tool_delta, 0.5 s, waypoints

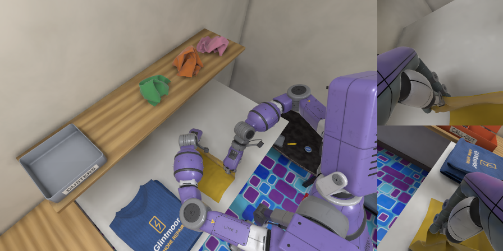R 219 928 353, 14 98 -11, -63 0 -78, 0, tips 7 48 120, 20 39 121, 2 54 129, -12 45 120. L 44 929 504, 0 100 0, -29 0 -96, 0, tips 11 -49 123, 23 -50 126, 2 -52 128, -12 -47 122. Base. Camera 1826, 0 83 56, 100 0 0

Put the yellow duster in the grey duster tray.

R489597533500500500501t514532480i497484490m503479488r501499500 L459588533500500500500t510459474i494528485m503519489 B500500500
